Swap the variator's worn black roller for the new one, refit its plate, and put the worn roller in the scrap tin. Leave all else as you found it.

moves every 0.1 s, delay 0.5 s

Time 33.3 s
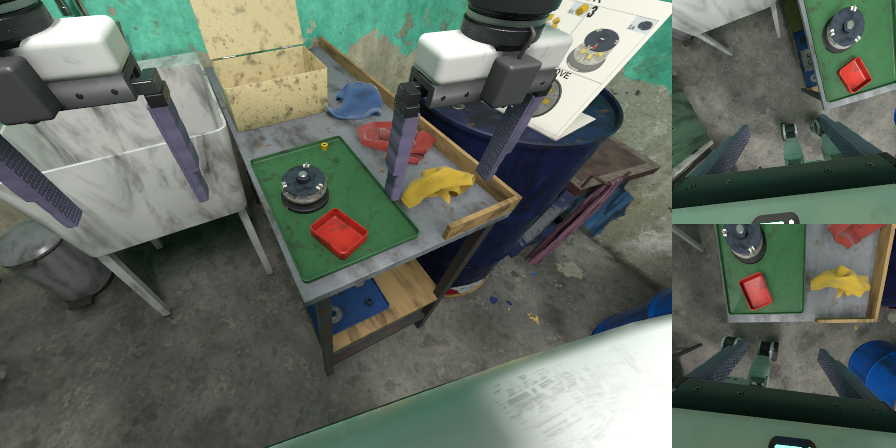C552 R534564317500600500596500528128e605509297 L442559302500600500596500528128e387505252

hold
B500500505
B500500517
B500500533
R498500500 B500500547
L498500499 B500500558
B500500565
B500500567
B500500563
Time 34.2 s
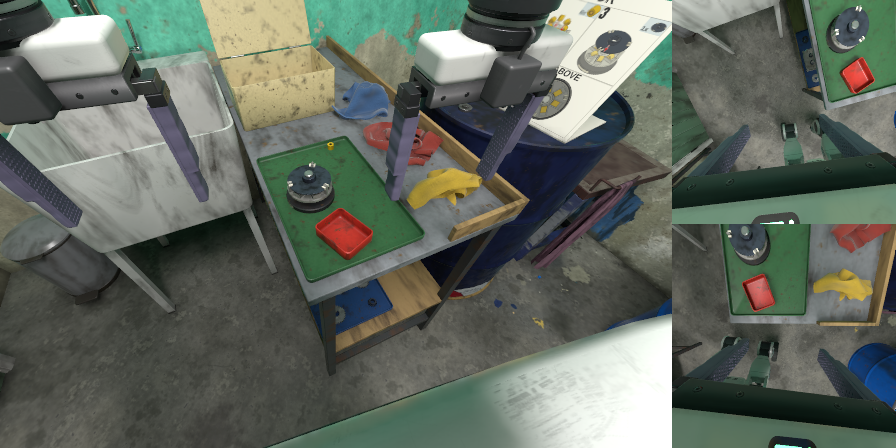C552 R534564317500600500596500528128e606509295 L442559302500600500596500528128e387505254

B500500556
B500500545
L501500500 B500500531
R501500500 B500500515
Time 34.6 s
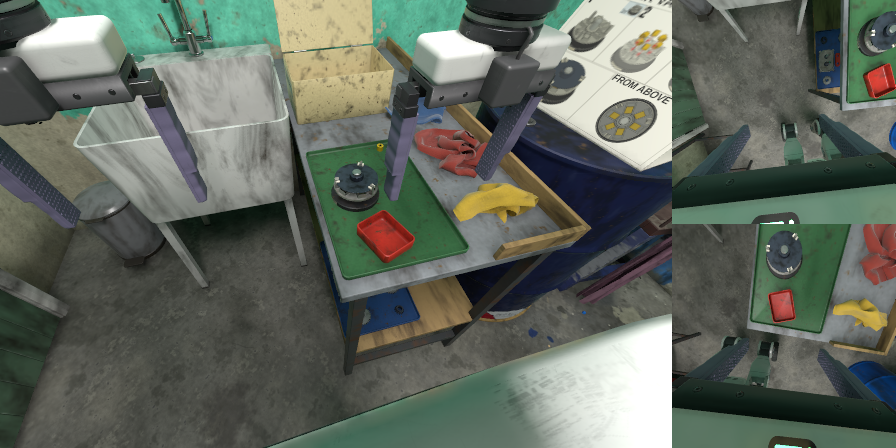C552 R534564317500600500596500528128e605509297 L442559302500600500596500528128e387505252

R502500500 L502500501
hold
hold
hold
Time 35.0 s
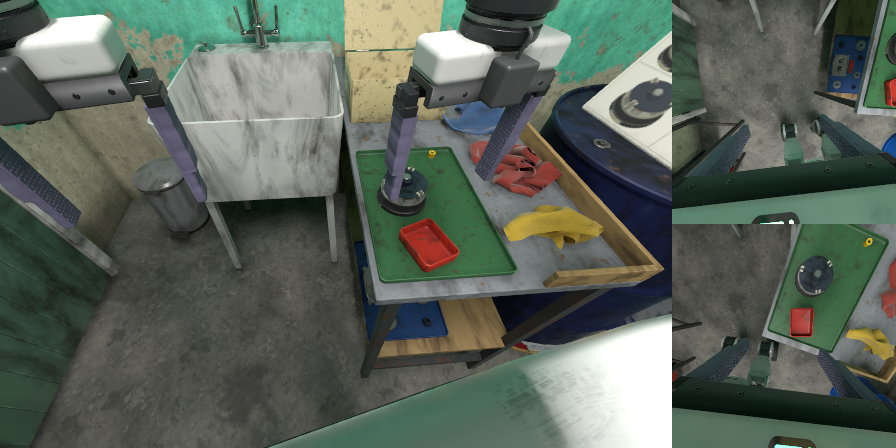C552 R534564317500600500596500528128e605509297 L442559302500600500596500528128e387505252

R502502507500500500460
R505505517500501500460
R508509531500504500460
R511512544500506500500
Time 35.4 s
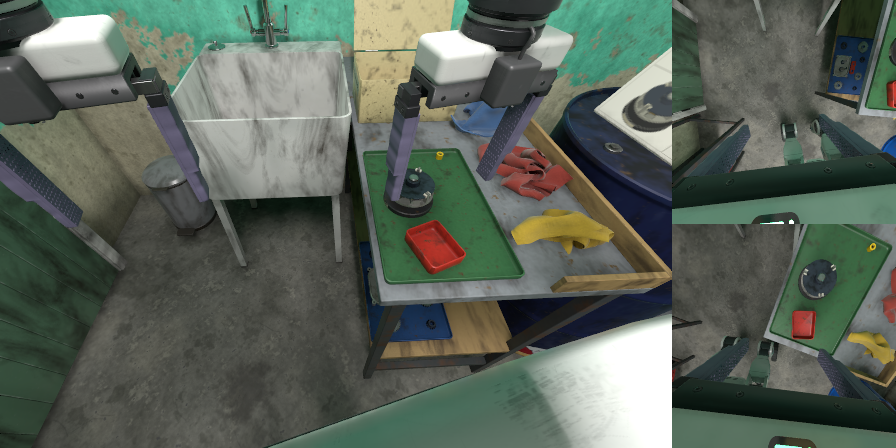C552 R534564317500600500596500528128e605509296 L442559302500600500596500528128e387505252

R513516551500509500460
R514518554501511500460e490504509
R514519554501512500461
R513520553501511500500
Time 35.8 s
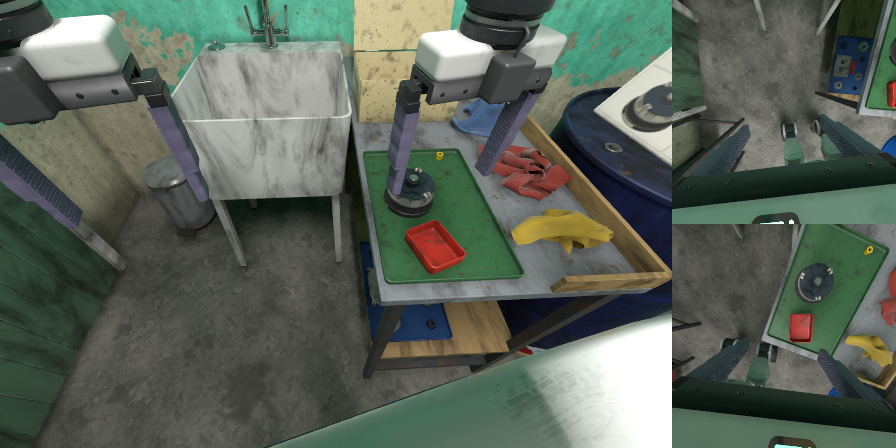C552 R536566325500600500597500525107e605511298 L442559302500600500596500528128e387505252

R512523549501510500500
R511525543502508500500
R508522529502505499500
R503517515
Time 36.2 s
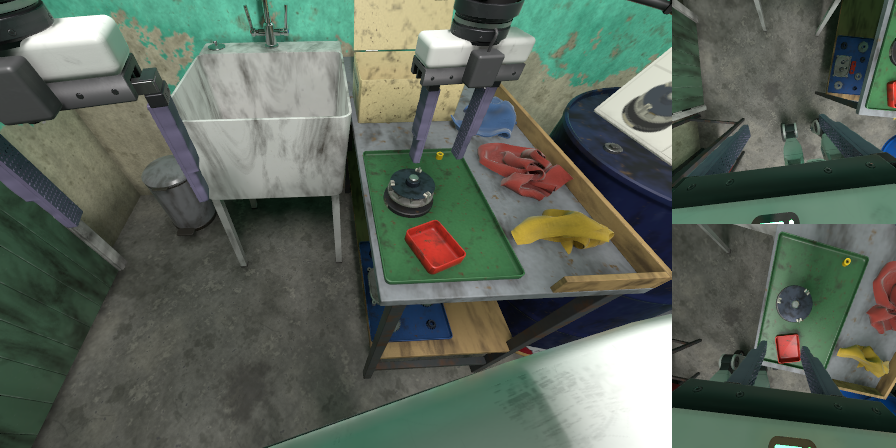C552 R542574348500600499599500510046e601514302 L442559302500600500596500528128e387505252

R500510506
R500504501
R500501500
R500501500
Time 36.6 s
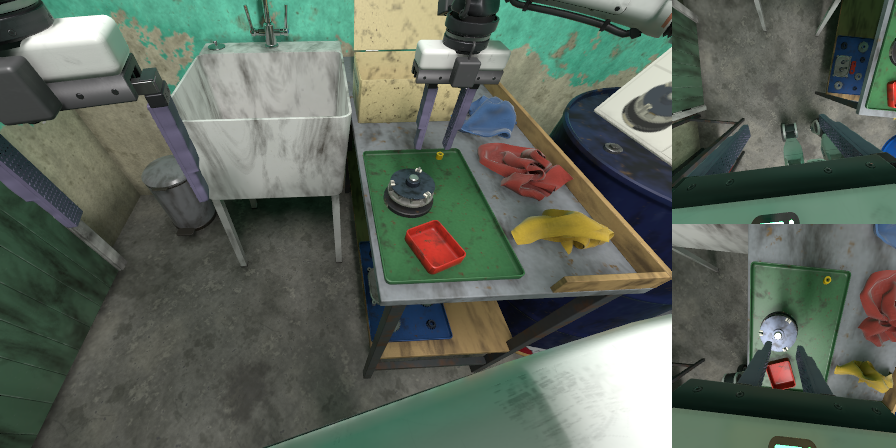C552 R547584365500600499600500498046e594518307 L442559302500600500596500528128e387505252

hold
R500500500
hold
hold
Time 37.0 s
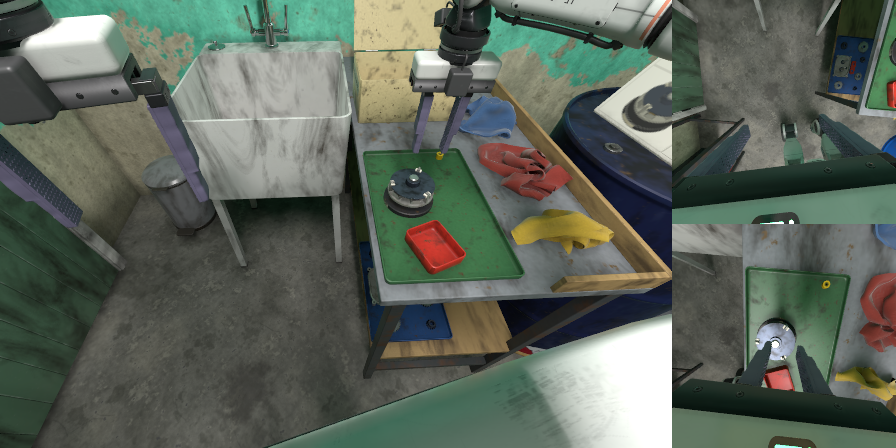C552 R547587367500600500600500498046e593520308 L442559302500600500596500528128e387505252

R498504498
R495509496
R491518493
R489526492
R491530494
R495530496
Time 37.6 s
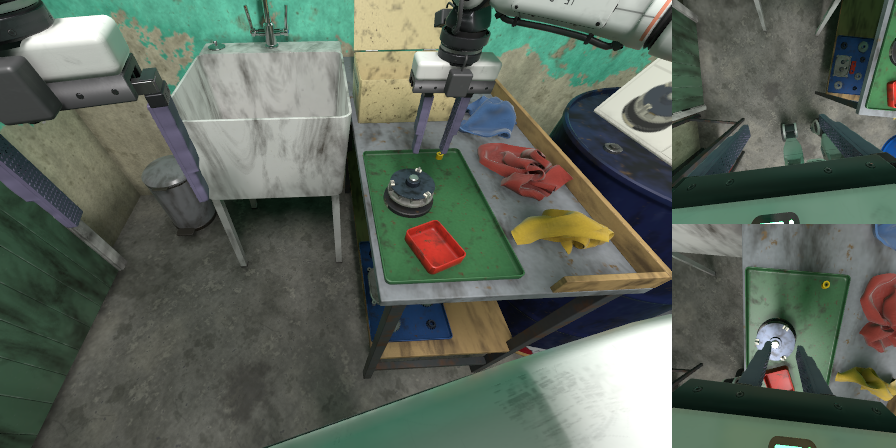C552 R546588367500600500600500498046e593520308 L442559302500600500596500528128e387505252

R498523498e499505501
R500514500
R500507500
hold
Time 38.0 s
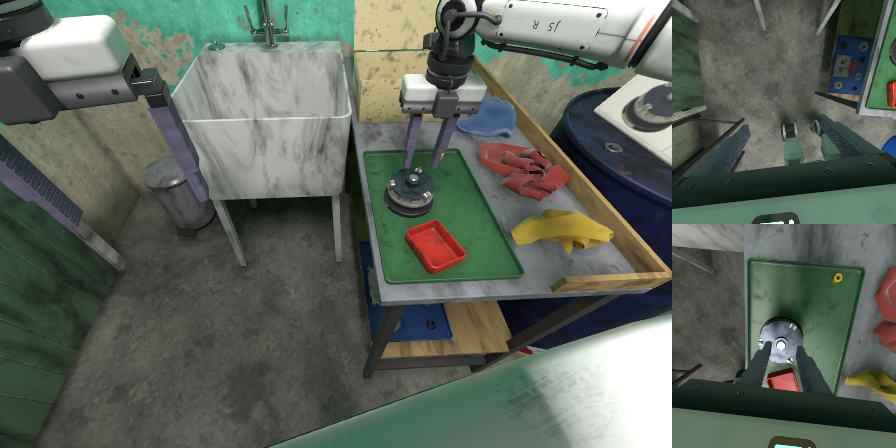C552 R542598364501600500600499498046e593524309 L442559302500600500596500528128e387505252

R500501500
hold
hold
R500500500500500500474
